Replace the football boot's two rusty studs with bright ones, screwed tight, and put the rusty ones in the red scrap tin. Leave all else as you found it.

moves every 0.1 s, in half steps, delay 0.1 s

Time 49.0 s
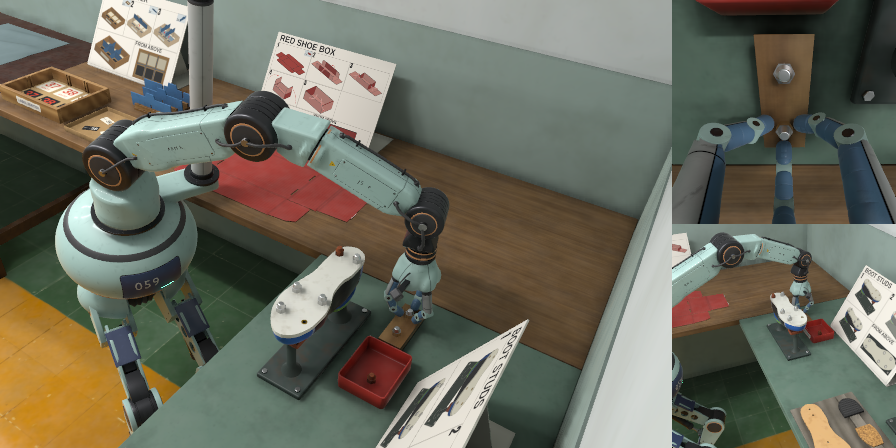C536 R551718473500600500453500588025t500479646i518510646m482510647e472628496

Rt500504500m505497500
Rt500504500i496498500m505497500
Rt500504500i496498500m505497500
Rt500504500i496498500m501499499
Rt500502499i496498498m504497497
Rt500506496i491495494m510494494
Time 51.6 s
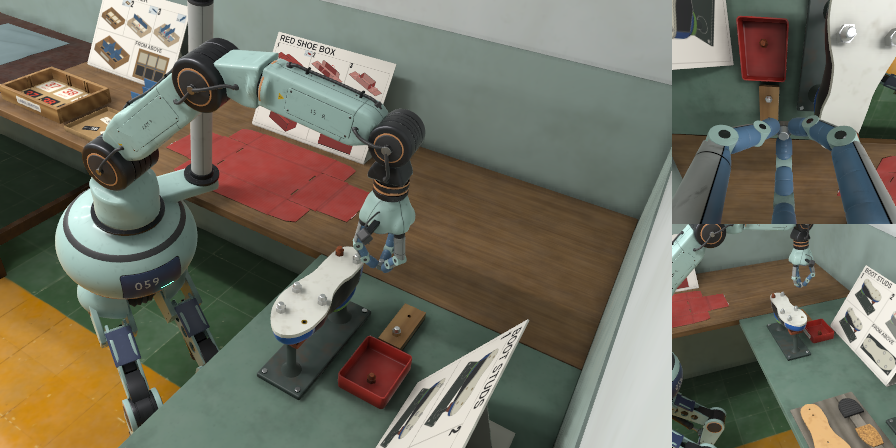C536 R529672456500600500447500585011t500486646i512507646m489507646e451602493

R417498437
R416500436501496502500
R418500439
R430502448498496501500
R445504457
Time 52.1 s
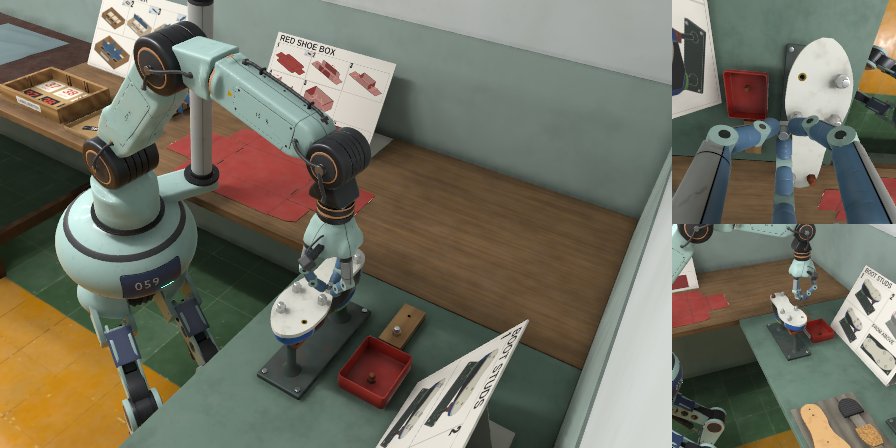C536 R506672438500600501444499583011t500486646i512507646m489507647e438594489

R466512475498498501500
R487518490500498500500
R498512497
hold
R500500500498500501500
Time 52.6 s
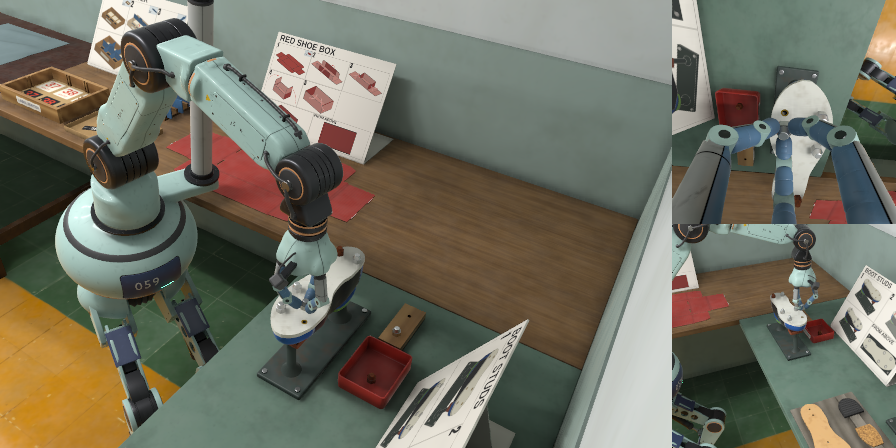C536 R498675432500600500442500582011t500486646i512507646m489507647e434593488

hold
hold
R500512500
R498526501
R497530500502500499500
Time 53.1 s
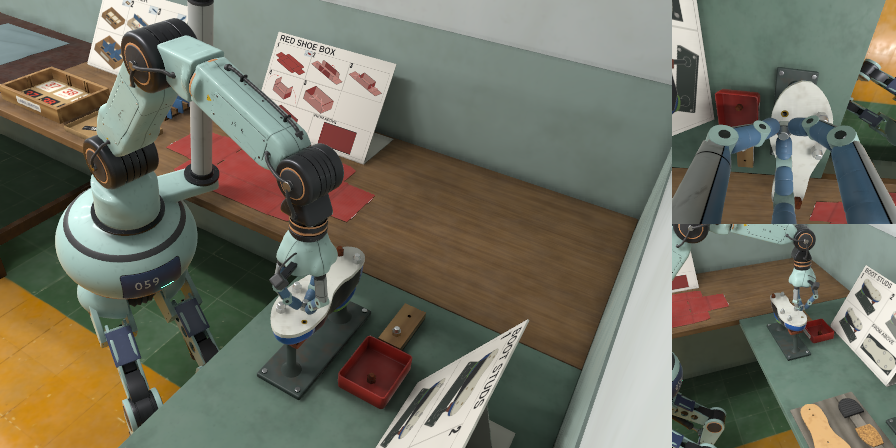C536 R498676432500600499442500582011t500486646i512507646m489507647e434593488

R499526498
R500520500
R501516502
R500510500
R500506500
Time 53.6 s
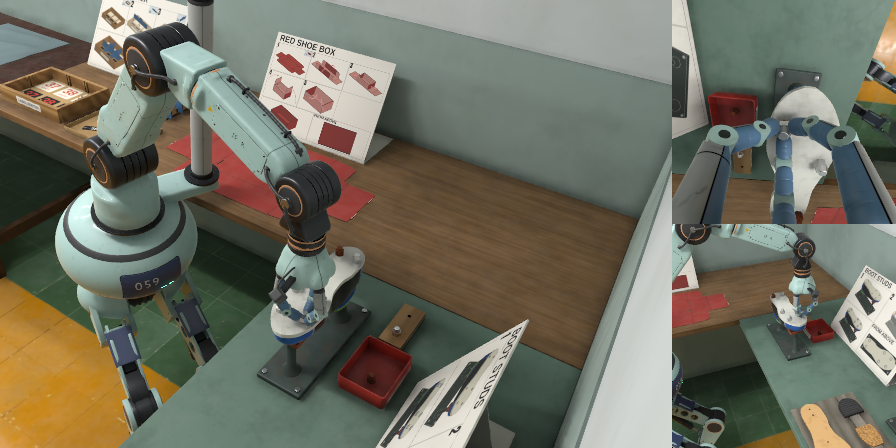C536 R498682432500600500442500582011t500486646i512507646m489507647e435594487

hold
hold
R500500500500518500500
R500500500500542500500
R500500500500572500500
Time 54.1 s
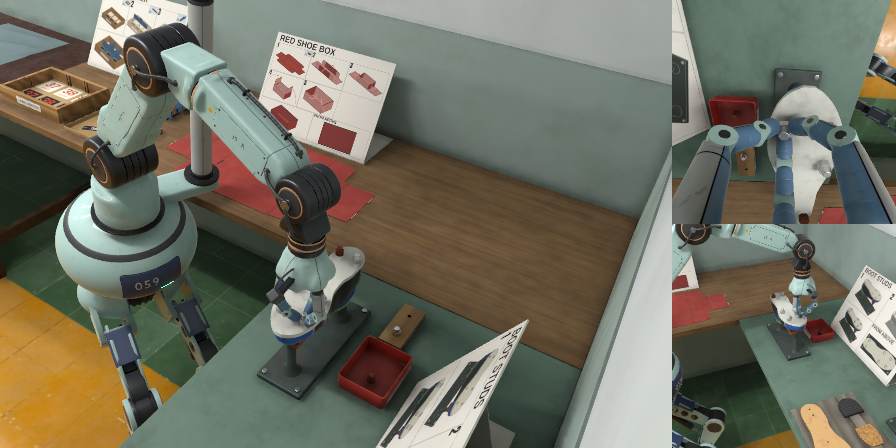C536 R498683432500600500451500587011t500486646i512507646m489507647e435594487

R500502500500598500500
R500502500500610500500
R500500500500612500500
R500500500500608500500
R500502500500610500500i488494494m514492492
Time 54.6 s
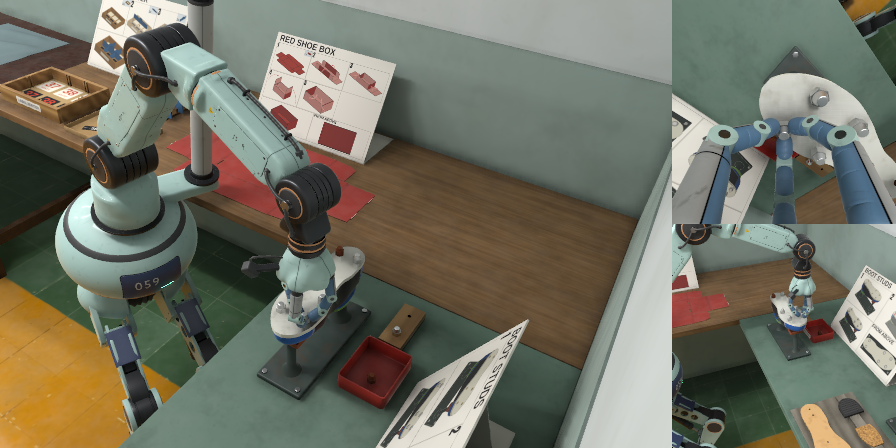C536 R498683432500600500541500591011t500486646i512506646m489507647e435594486

R500502500500610500500
R500500500500608500500
R498500501500610500500
R498502501500608500500
R500502500500612500500
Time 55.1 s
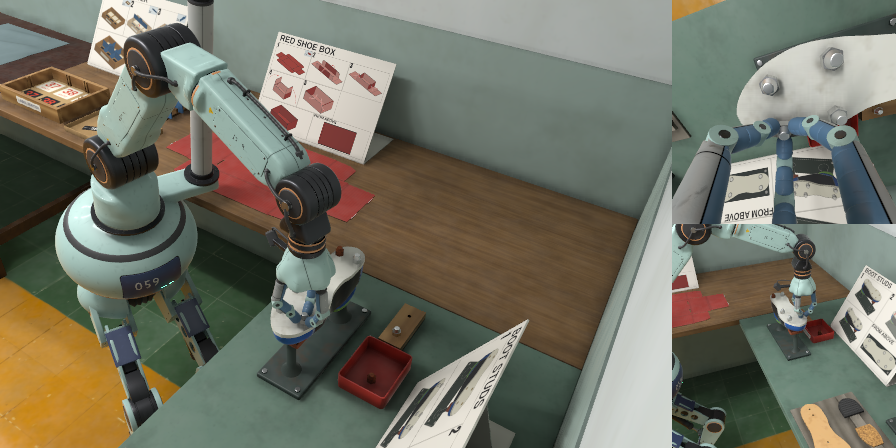C536 R498683432500600500599500512011t500486646i512507646m489507647e435594486

R500500500500610500500
R500502500500612500500
R501502502499608498500m513491492
R501500502499610498500
R501502502500610500500
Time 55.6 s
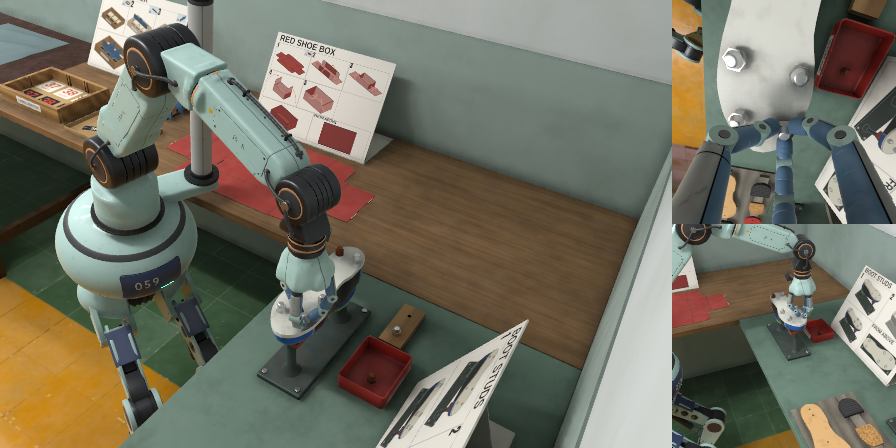C536 R498683432500600500560500420011t500486646i512507646m489507647e435594486

R500502500500608500500
R500502500500610500500
R500502500499612498500
R500502500499612498500
R503500500500610500500t500509496i487495494
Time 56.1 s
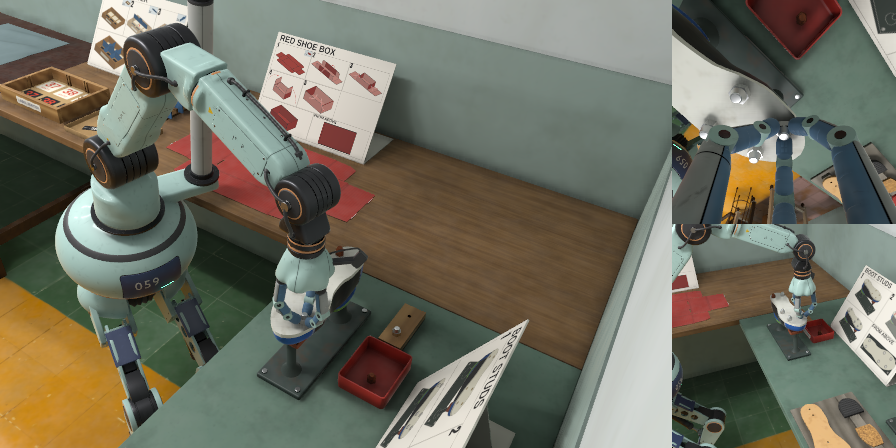C536 R498683432500600500461500408011t500486646i512507646m489507646e435594486

R502502499500610500500
R502502499500608500500
R500502500500612500500
R500502500500610500500
R500502500497606500500
